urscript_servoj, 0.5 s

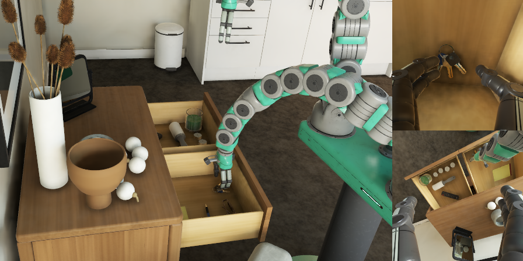R joints 33 3 1 19 -3 32 -94, 416 -474 599, 0 0 -100, 49 87 0, 126, tips 0 -75 146, 12 74 147, -12 74 147. L joints -39 23 -12 17 17 12 135, 440 -322 37, -1 -7 -100, -6 -100 7, 56, tips 0 37 146, 12 -36 147, -12 -36 147. Camera 1156 884 1153, -37 -76 -54, -92 39 9
servoj([0.5768, 0.0469, 0.0260, 0.3286, -0.0517, 0.5619, -1.6441]) # right
rq_move(0) # right
set_thumb([0.000, -0.075, 0.146]) # right
set_index([0.012, 0.074, 0.147]) # right
set_middle([-0.012, 0.074, 0.147]) # right
servoj([-0.6763, 0.4087, -0.2132, 0.3007, 0.2974, 0.2158, 2.3599]) # left
rq_move(143) # left
set_thumb([0.000, 0.037, 0.146]) # left
set_index([0.012, -0.036, 0.147]) # left
set_middle([-0.012, -0.036, 0.147]) # left

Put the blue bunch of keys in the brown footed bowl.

servoj([-0.6709, 0.4155, -0.2082, 0.3112, 0.3060, 0.1964, 2.3152]) # left
rq_move(142) # left
set_index([0.012, -0.036, 0.146]) # left
set_middle([-0.012, -0.035, 0.146]) # left
